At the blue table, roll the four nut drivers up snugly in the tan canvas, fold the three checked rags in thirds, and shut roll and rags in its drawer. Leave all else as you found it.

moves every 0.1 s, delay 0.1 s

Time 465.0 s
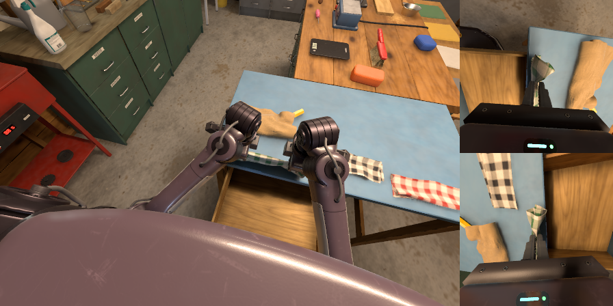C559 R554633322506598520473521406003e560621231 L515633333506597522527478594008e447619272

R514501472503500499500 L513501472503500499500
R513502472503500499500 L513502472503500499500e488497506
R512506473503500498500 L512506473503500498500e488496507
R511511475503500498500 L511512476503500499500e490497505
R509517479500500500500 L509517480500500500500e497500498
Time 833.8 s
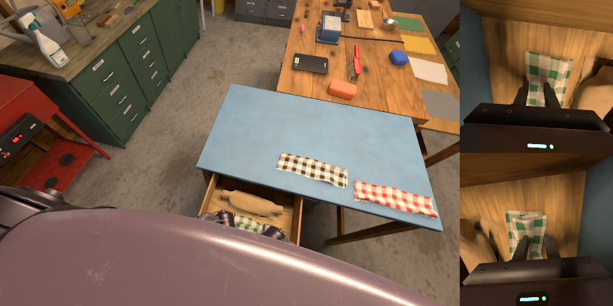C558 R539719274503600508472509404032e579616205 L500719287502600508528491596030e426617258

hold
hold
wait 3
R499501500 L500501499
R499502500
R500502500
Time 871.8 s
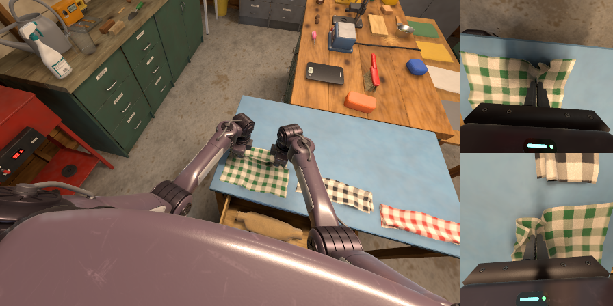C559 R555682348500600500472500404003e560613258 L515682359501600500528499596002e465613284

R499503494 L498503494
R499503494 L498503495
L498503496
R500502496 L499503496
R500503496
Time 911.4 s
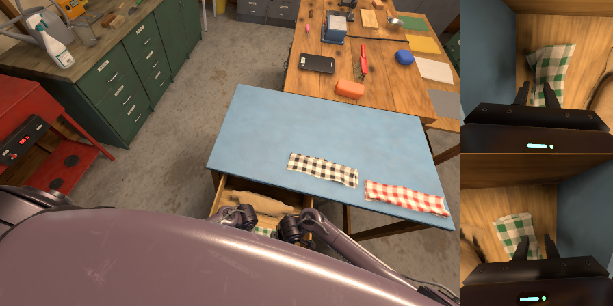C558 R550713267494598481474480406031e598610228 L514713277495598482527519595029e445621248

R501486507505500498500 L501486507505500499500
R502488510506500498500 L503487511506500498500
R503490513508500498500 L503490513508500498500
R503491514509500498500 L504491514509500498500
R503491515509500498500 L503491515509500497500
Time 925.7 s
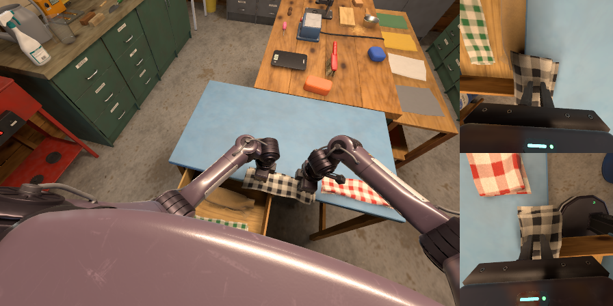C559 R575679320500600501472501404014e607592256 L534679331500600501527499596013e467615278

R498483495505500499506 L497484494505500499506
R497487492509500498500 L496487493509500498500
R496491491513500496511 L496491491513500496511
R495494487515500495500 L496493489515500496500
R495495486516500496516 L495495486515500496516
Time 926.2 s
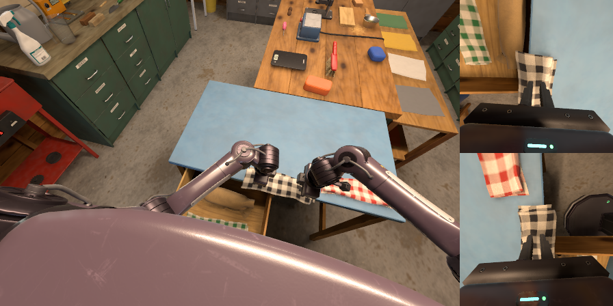C559 R574673317504599515473516405014e614590247 L533673328504599516527483595013e457618275

R495495485515500496500 L495495485515500495500
R495495485515500496505 L496496485515500495505
R494496487515500496500 L496497486514500496500
R495497488514500497505 L496498486513501496505
R496498489513500497500 L497499487512501496500
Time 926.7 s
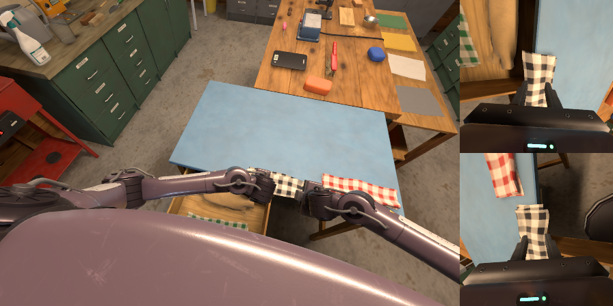C558 R571670309513588545476547415040e622585230 L532670321513588546524452585039e437610291

R496499491513500497500 L497501489511500497500
R497501493512500497507 L497503490511500497507
R499505493513500496500 L496507490512501497500
R499508493514501496507 L496511491512501497507
R499513494515501496500 L496516492513500497500
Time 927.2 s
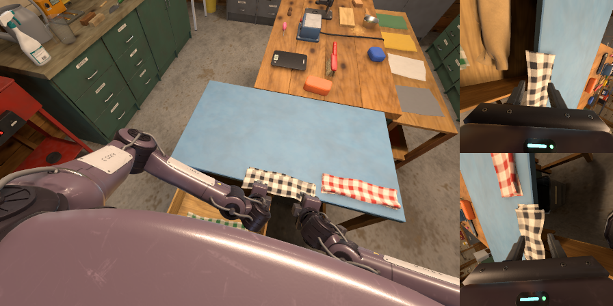C558 R570672304518575564480566428053e623583228 L530672316519574565520432571053e443594311

R498518496516500496506 L496520494515500497506
R498520497516500495500 L496521495515500496500
R498520496516501495500 L497521496515500496500
R498513497511501497500e479521504 L498514497511500498500
L498505498504500499500
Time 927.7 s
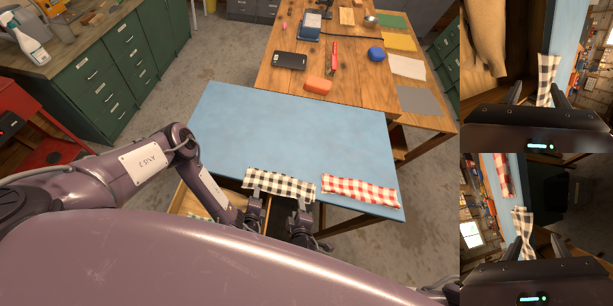C558 R569683302523552582486585450060e610599232 L529683313523551583514414549059e469590312

R499499500501500500500
hold
hold
hold
hold
hold
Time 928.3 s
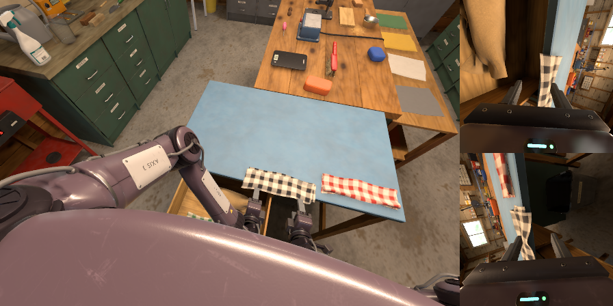C558 R569683302523550583486586452060e609601232 L529683313524550583514413548059e471591310

R499500501 L500500500
hold
hold
hold
R501498506 L501499506
R503497513 L503498513
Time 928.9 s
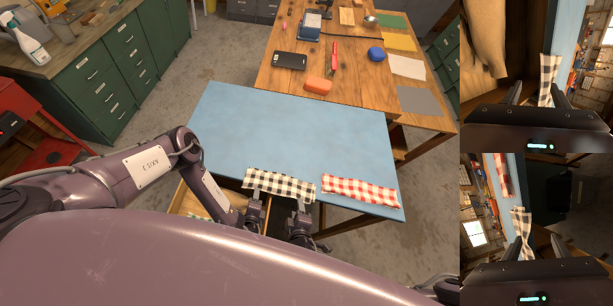C558 R570683302523550583486586452060e609601233 L529684314523550583514413548059e471591310

R504497516500500499500 L503498516
R503498515 L503498516
R503497515 L504498516
R503497514 L504498515
R503497512 L503498512
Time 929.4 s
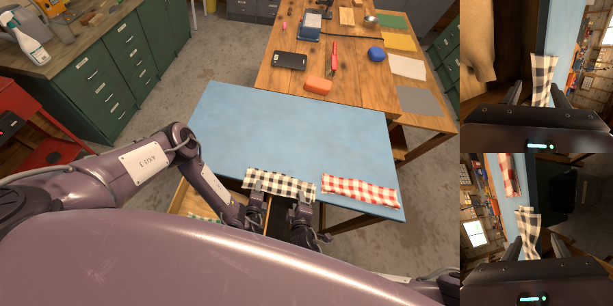C559 R572682310524550583487586452060e610599235 L532683322523550583514413548059e469589312

R502498510 L502498509
R502498508 L501499507
R501498506501500500500 L500499507
R500499503 L500499504
hold
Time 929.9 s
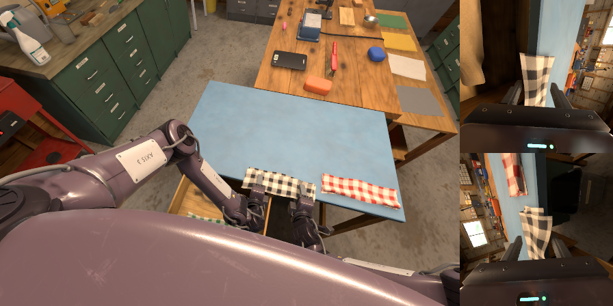C559 R574681316524550583486587452060e610598236 L533682328523550583514413548059e468589313

L499499499
R499499499500500500493 L499499499500500500493
hold
hold
hold
hold
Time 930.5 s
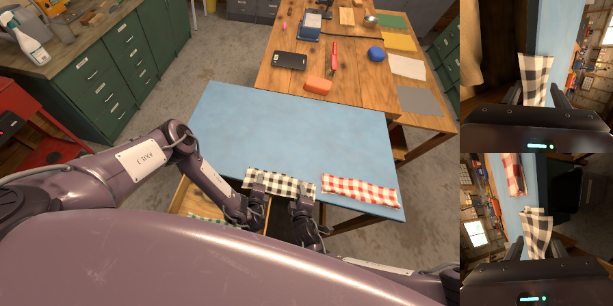C559 R574681316524550583486587452053e610598236 L534682328523550583514414548053e468589313

hold
R498499499500500499492 L498499499500500500492
L498499498
R498497499500500500492 L499495499501500499492
R498497498e500498504 L498495498
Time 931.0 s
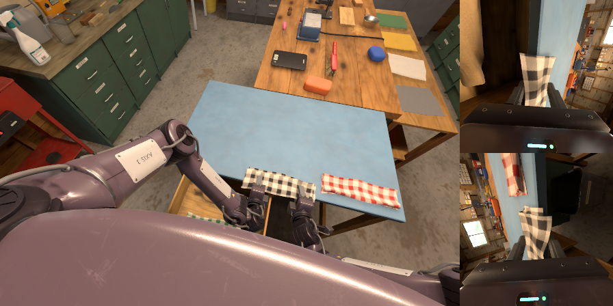C559 R573682315524550583487586451039e610598236 L533683327524551583514414549041e468589313

R499496499501501500492 L499492499501500500490
R498498498 L498492498
R499496499502500500492 L499488498503499499490
L498488497
R499495499501500500491 L498486497503499500490
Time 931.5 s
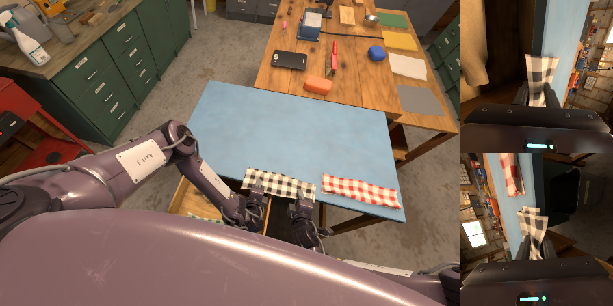C559 R573682314524551583486586451024e610598235 L533684325525552582514415550031e467589312

L498486497503499500490
R499495499502501499492 L498486496503499500490
R498496499502501499492 L498486495
R498496499502500499495 L497486494
R498496498502500500495 L497486493
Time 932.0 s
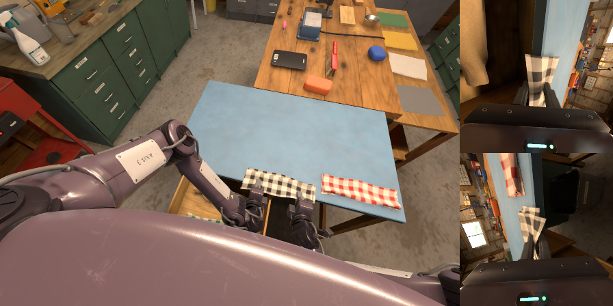C559 R572682312524551583486586451007e609598235 L532685325525552582514415550030e467589311

R499497499501500500500 L497485492
R498500497
R498500496 L496485491
hold
hold
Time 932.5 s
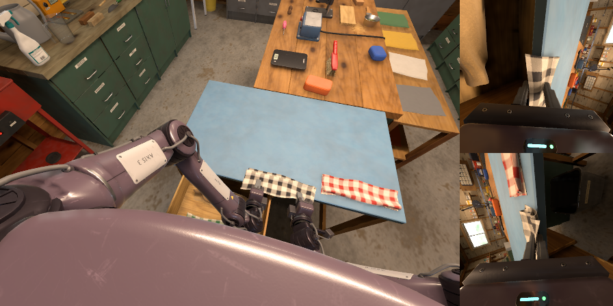C559 R572681312524550583486587452003e609598234 L532685324525552582514414550030e467589311

hold
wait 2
L496488491503499500510
L496491491503499500522
hold
hold
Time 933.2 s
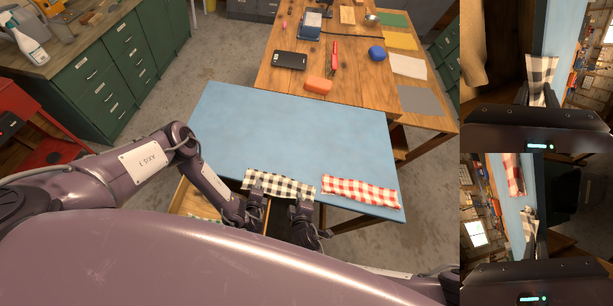C559 R572681312524550584486587452003e609598234 L532685325525550583514413548030e468589311

hold
hold
hold
R500500502 L501501502499500500504
L500499500
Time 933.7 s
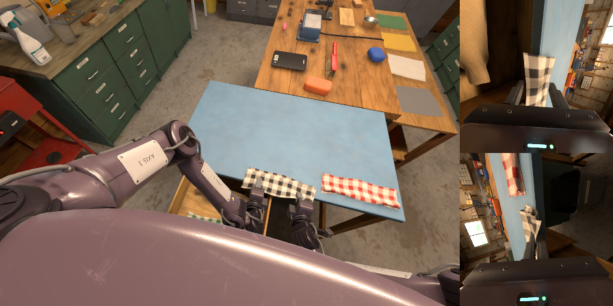C558 R573681313524550584486587452003e610599237 L533683325524550583514413548056e469589313

L499497498
L498496497
hold
L498497499
L499497499
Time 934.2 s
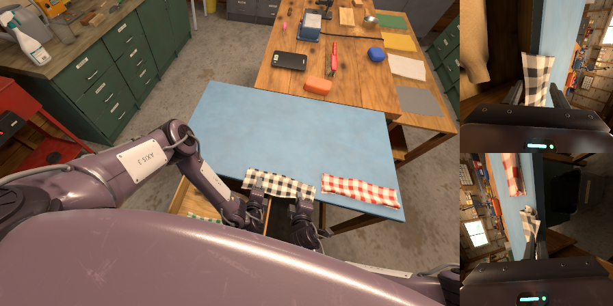C558 R573681314524549584486587452003e610599236 L533682324524550583514413548056e469589313

L499497498
hold
hold
hold
L500499503
L500498505
